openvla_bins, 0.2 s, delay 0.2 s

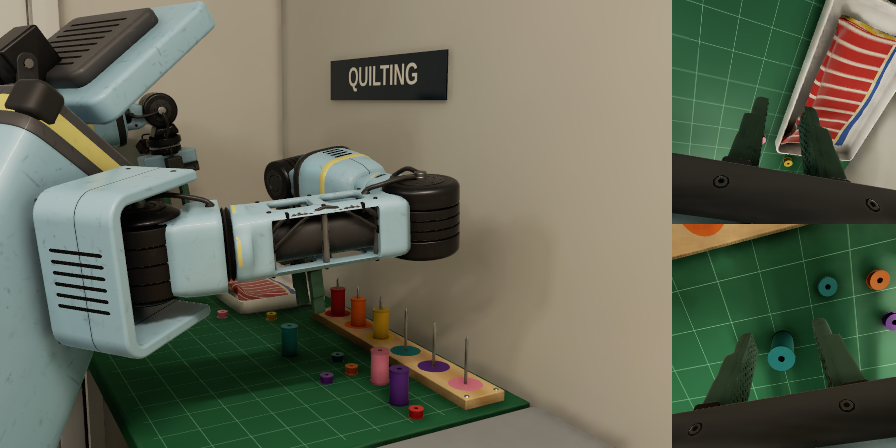R -43 129 1179, 12 96 23, 48 15 -87, 48. L -331 -32 1489, 14 95 26, 83 -26 49, 28. Base. Camera 418, 0 -99 -17

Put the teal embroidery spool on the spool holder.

121 145 130 128 128 128 112 128 128 128 128 128 128 64 128 128 128
